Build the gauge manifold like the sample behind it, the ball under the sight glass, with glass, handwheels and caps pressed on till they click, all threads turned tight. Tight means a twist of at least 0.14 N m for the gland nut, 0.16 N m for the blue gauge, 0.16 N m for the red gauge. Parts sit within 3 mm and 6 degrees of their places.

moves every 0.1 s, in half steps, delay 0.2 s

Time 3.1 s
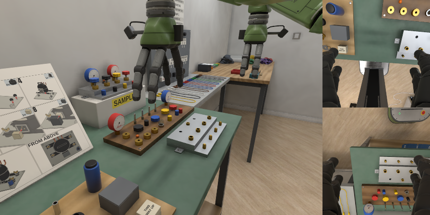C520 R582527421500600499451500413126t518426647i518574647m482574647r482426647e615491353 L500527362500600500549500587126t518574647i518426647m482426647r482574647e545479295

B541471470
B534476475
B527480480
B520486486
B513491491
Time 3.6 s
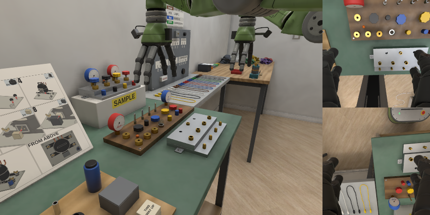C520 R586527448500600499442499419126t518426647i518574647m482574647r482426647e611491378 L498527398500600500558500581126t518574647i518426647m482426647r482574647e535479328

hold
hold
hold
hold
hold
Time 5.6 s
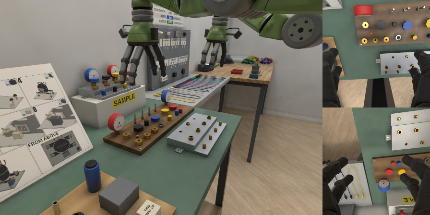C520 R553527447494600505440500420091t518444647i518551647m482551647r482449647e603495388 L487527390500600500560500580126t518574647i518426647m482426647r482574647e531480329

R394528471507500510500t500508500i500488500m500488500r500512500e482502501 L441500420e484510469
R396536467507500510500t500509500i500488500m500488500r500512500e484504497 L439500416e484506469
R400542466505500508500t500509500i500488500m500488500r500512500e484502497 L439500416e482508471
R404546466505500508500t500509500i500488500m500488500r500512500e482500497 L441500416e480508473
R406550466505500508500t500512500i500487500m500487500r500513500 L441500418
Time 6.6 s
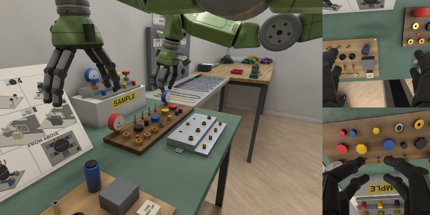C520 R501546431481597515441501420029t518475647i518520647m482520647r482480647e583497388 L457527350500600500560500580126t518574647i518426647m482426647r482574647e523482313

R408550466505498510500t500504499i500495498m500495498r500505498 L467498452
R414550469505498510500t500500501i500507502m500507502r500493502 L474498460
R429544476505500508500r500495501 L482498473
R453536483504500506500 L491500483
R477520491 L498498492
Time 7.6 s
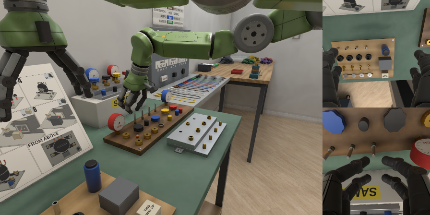C520 R472563421473594520441500419019t518482646i518517646m482517646r482482646e563497387 L446527336500600500560500580126t518574647i518426647m482426647r482574647e517480308

L504498500
R504498502
R504498502
hold
hold
R504508502
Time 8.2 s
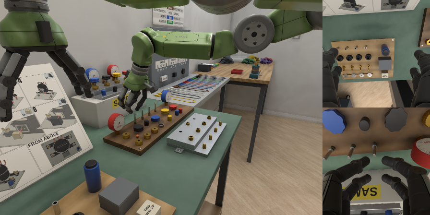C520 R472563421472594520441500419019t518482646i518517646m482517646r482482646e564498387 L446527336500600500560500580126t518574647i518426647m482426647r482574647e517480308

R504518504
R506522504
R504520502
R504518502
R504518500t500502500i500498500m500498500r500502500
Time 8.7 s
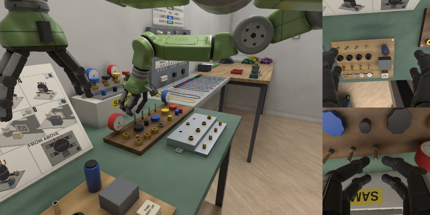C520 R472567422473594520441500419019t518482646i518517646m482517646r482482646e564498387 L446527336500600500560500580126t518574647i518426647m482426647r482574647e517480308

R504512500t500504500i500496500m500496500r500504500
Rt500504500
R502500500t500504500i500496500m500496500r500504500
Rt500504500i500496500m500496500r500504500
Rt500504500i500496500m500496500r500504500
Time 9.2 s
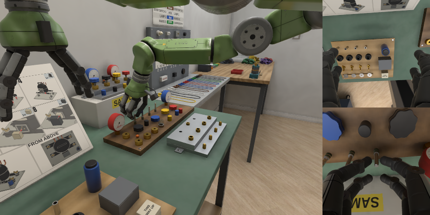C520 R472570422472594520441500419012t518486646i518514646m482514646r482486646e563499388 L446527336500600500560500580126t518574647i518426647m482426647r482574647e517480308

Rt500504500i500496500m500496500r500504500
Rt500504500i500496500m500496500r500504500
Rt500499500i500501500m500496500r500504500
Rm500495500r500504500
Rt500501499i500498499m500499500r500501500
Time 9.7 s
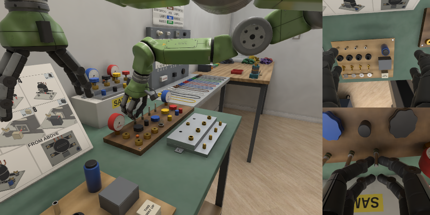C520 R472570422472594520441500419004t518490647i518511647m482508646r482491646e563499388 L446527336500600500560500580126t518574647i518426647m482426647r482574647e517480308

Rt500507498i500491497m500494497r500506497
Rt500511496i500485494m500488494r500512494
Rt500512495i500482492m500485492r500515492
hold
R504498498
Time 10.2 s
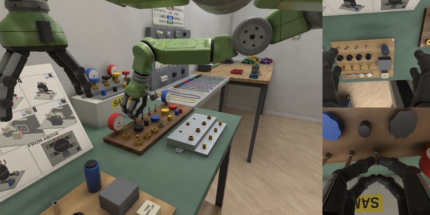C520 R472570422472594520441500419002t518491646i518509646m482505646r482494646e563499388 L446527336500600500560500580126t518574647i518426647m482426647r482574647e517480308

R504496498
hold
hold
hold
R504484500
R504468498
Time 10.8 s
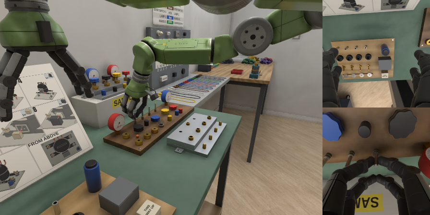C520 R473570422472594520441500419001t518491646i518509646m482505645r482494645e564499388 L446527336500600500560500580126t518574647i518426647m482426647r482574647e517480308

R510448493
R523442483
R546450467
R569468450
R584486437
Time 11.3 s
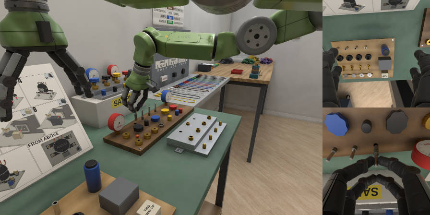C520 R474561420472594520441500419001t518491646i518509646m482505645r482494645e567499386 L446527336500600500560500580126t518574647i518426647m482426647r482574647e517480308

R588496433
R590502433500502500500
R590502435
R590502433
R588502433e585504479 Le498502502
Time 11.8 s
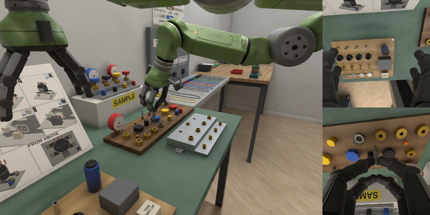C520 R494557406472594521441500420001t518491646i518509646m482505645r482494645e587506378 L447527336500600500560500580126t518574647i518426647m482426647r482574647e517480308

R586504433
R584506437
R569510448
R550510463
R527508480 L502498500
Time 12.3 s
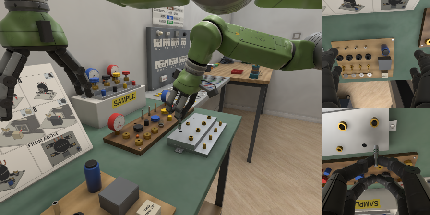C520 R515557389472594521440500420001t518491646i518509646m482505645r482494645e610508373 L447527336500600500560500580126t518574647i518426647m482426647r482574647e517481309

hold
hold
hold
hold
hold
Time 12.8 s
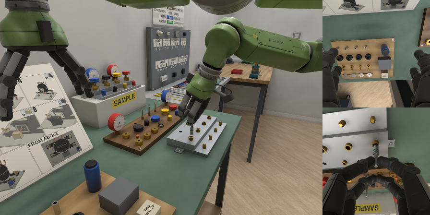C520 R522559384472594521440500420001t518491646i518509646m482505645r482494645e616509373 L447527336500600500560500580126t518574647i518426647m482426647r482574647e517481309

R502504502500502500500
R502510502
R502512502
R502510500
R502510500
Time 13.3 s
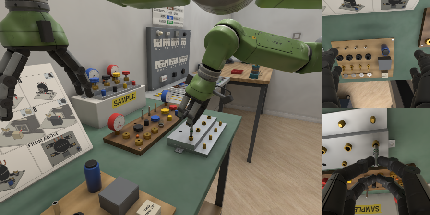C520 R522560385472594521440500420001t518491646i518509646m482505645r482494645e616509373 L447527336500600500560500580126t518574647i518426647m482426647r482574647e517481309

R502508500
hold
R502500500
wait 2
R502506500
R502514500
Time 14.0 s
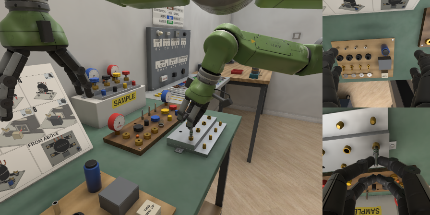C520 R522563385472594521439500420001t518491646i518509646m482505645r482494645e616510373 L447527336500600500560500580126t518574647i518426647m482426647r482574647e517481309

R504518498
R502518498t500512494i500484493
R502518500
R502516500
R504510500
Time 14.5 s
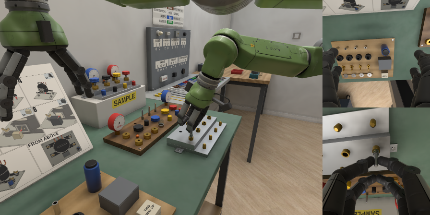C520 R522566385473594521439500420001t518492646i518509646m482505645r482494645e616510373 L447527336500600500560500580126t518574647i518426647m482426647r482574647e517481309

hold
R502500500
hold
Rt500509496i500487495m500490495r500511495
R502498500t500503499i500496499m500496499r500504499
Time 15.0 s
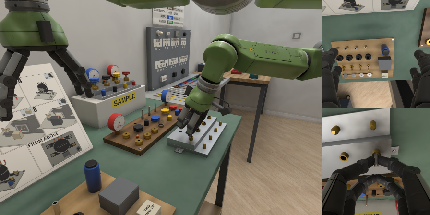C520 R522568385472594521440500420001t518492646i518509646m482505645r482494645e617511373 L447527336500600500560500580126t518574647i518426647m482426647r482574647e517481309

Rt500499500i500501500m500501500r500499500
Rt500499500m500501500r500499500
R502498498t500498499i500502499m500502499r500498499
Rt500498500i500502500m500502500r500498500
Rt500494500i500505500m500507500r500494500
Rt500494500i500506500m500509500r500492500
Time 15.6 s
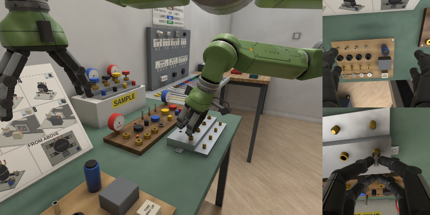C520 R522568385472594521440500420006t518490646i518511647m482507646r482492646e616511373 L447527336500600500560500580126t518574647i518426647m482426647r482574647e517481309

Rt500495500m500508501r500492501
hold
R502490500
R502468500
R498446506m500501500
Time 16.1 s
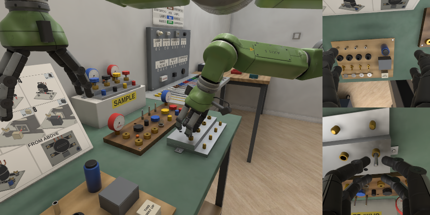C520 R522568385472594521440500420019t518483646i518518646m482517646r482483646e616511373 L447527336500600500560500580126t518574647i518426647m482426647r482574647e517481309

R489430515
R472436532500500498500
R451460555
R435488572
R429506582
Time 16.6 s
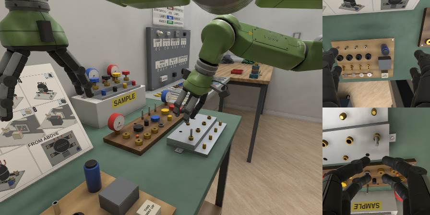C520 R519555388472594521440500420019t518482646i518518646m482518647r482483647e613508373 L447527336500600500560500580126t518574647i518426647m482426647r482574647e517481309

R429514582500498502500
R431516582
R431516580
R431516580
R431518580
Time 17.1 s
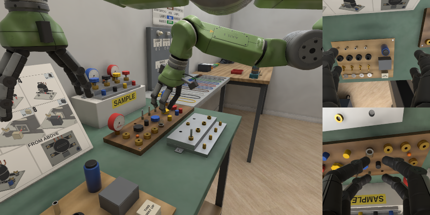C520 R501556408473594520440500420019t518482646i518518646m482518647r482483647e593507378 L446527336500600500560500580126t518574647i518426647m482426647r482574647e517481309

R431518580
R438518570
R451518555
R470516534
R489508513
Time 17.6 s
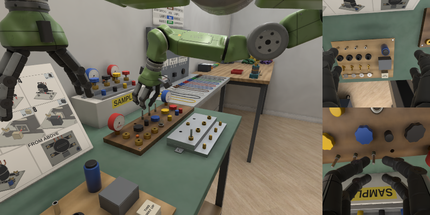C520 R483561428473594520440500420019t518482646i518518646m482518647r482483647e573502388 L446527336500600500560500580126t518574647i518426647m482426647r482574647e517481308

hold
hold
hold
hold
hold
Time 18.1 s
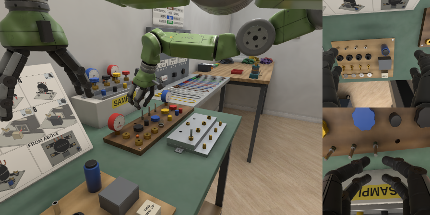C520 R479563432472594520440500420019t518482646i518518646m482518647r482483647e568500391 L447527336500600500560500580126t518574647i518426647m482426647r482574647e517481308

R500502500
hold
hold
hold
R504510498500498500500
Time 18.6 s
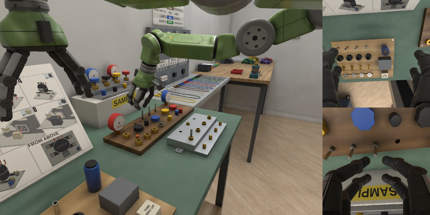C520 R479564432472594520440500420019t518482646i518518646m482518647r482483647e568500391 L446527336500600500560500580126t518574647i518426647m482426647r482574647e517481308

R504524498
R504530500
R502524500t500502500i500497500m500497500r500503500
R504516500t500504500i500495500m500495500r500505500
R504508498m500495500r500505500
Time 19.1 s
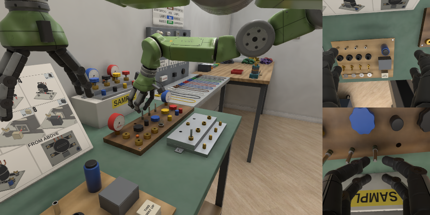C520 R479568432472594520441500419019t518482646i518518646m482518647r482483647e568501391 L447527336500600500560500580126t518574647i518426647m482426647r482574647e517481308

Rt500504500i500495500m500495500r500505500
Rt500504500i500495500m500495500r500505500
Rt500504500i500495500m500495500r500505500
Rt500504500i500495500m500495500r500505500
Rt500499500i500499500m500494500r500505500
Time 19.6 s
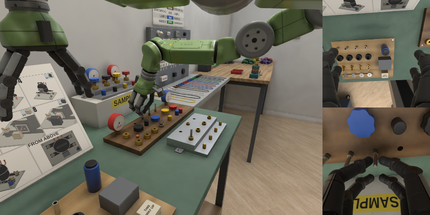C520 R479570432472594520441500419007t518488646i518512647m482511647r482489647e568501391 L447527336500600500560500580126t518574647i518426647m482426647r482574647e517481308

Rt500502499i500495498m500496498r500504498
Rt500507497i500489495m500491495r500509495
Rt500512495i500484492m500485492r500515492
Rm500486492
Rt500512495i500484493m500485493r500515493
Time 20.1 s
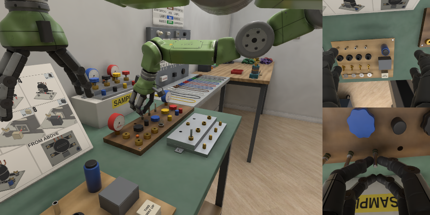C520 R479570432472594520441500419003t518489646i518509647m482506646r482494646e568501391 L446527336500600500560500580126t518574647i518426647m482426647r482574647e517481308

hold
Rt500511495m500486493
Ri500483492
R504496500
hold
hold
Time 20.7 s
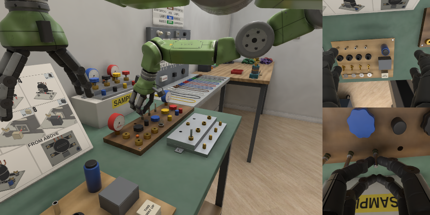C520 R479570432472594520441500419001t518491646i518508647m482506646r482495646e568501391 L447527336500600500560500580126t518574647i518426647m482426647r482574647e517481308

hold
R502484500
R504466498
R512448493
R523442485
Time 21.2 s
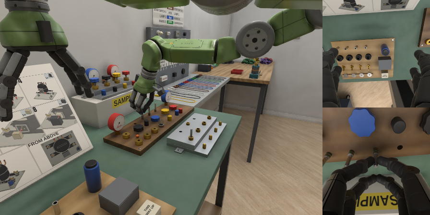C520 R479568432472594520441500419001t518491646i518508646m482506646r482495646e568501391 L446527336500600500560500580126t518574647i518426647m482426647r482574647e517481308

R548452469
R571468454
R588486443
R592494440
R592502440
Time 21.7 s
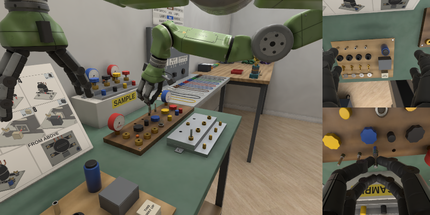C520 R490557425472594520441500419001t518491646i518508646m482506646r482495646e578503387 L446527336500600500560500580126t518574647i518426647m482426647r482574647e517481308

R592502440
R592504440500502498500
R592504440
R590504439
R586504443
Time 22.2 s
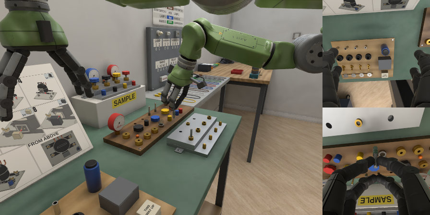C520 R513557410472594521440500420001t518491646i518508646m482506646r482495646e601509377 L447527336500600500560500580126t518574647i518426647m482426647r482574647e517480309

R571508454
R552512465
R529508482
Rt500507497i500489495m500490496r500509496
Rt500504498i500493497m500495497r500505497
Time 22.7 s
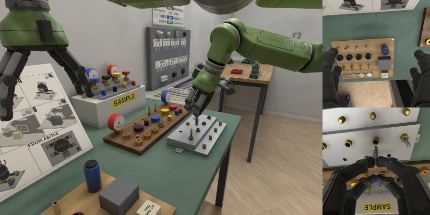C520 R530559398472594521440500420001t518491646i518508646m482506646r482495646e622510371 L447527336500600500560500580126t518574647i518426647m482426647r482574647e517481309

hold
R502500498t500505498m500494497
Ri500493497r500506498
R504502498
R502508498
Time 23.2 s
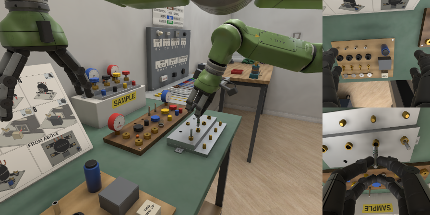C520 R530559398473594521440500420002t518490646i518508647m482506645r482494645e623510371 L446527336500600500560500580126t518574647i518426647m482426647r482574647e517481309

R502512496
R502512496
R502510498
R502510500
R502506500
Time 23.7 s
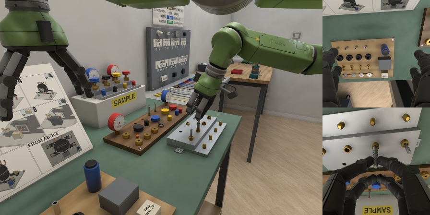C520 R531561398473594521440500420002t518490646i518508647m482506646r482494646e623511371 L447527336500600500560500580126t518574647i518426647m482426647r482574647e517481309

hold
hold
R502508500
R502516500
R502518498
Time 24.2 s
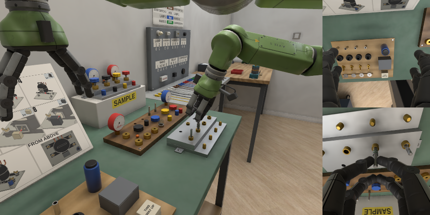C520 R531563398473594521440500420002t518490646i518508647m482506646r482494646e623511371 L447527336500600500560500580126t518574647i518426647m482426647r482574647e517481309

R502516498500502502500
R502518498
R502518500
R502510500
hold
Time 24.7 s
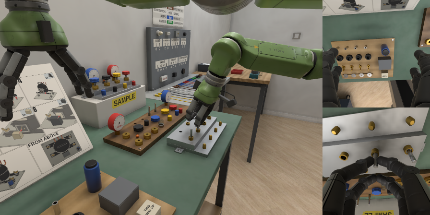C520 R531568398472594521440500420002t518490646i518508647m482506646r482494646e624512371 L447527336500600500560500580126t518574647i518426647m482426647r482574647e517481309

hold
Rt500503499i500497499m500497499r500503499
R502498500t500499500i500499500m500499500r500501500
Ri500501500m500501500r500499500
Rt500498500i500502500m500502500r500498500
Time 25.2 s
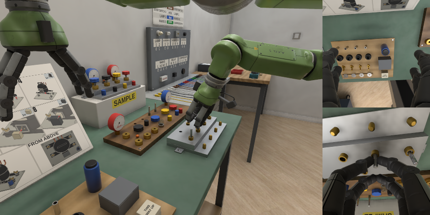C520 R531568398472594521440500420003t518490646i518509647m482507646r482494646e624512371 L447527336500600500560500580126t518574647i518426647m482426647r482574647e517481309

Rt500498500i500502500m500502500r500498500
Rt500497500i500503500m500503500r500497500
Rt500494500i500507500m500508500r500491500
Rt500496500m500508500r500491500
Rt500497500i500505500
hold
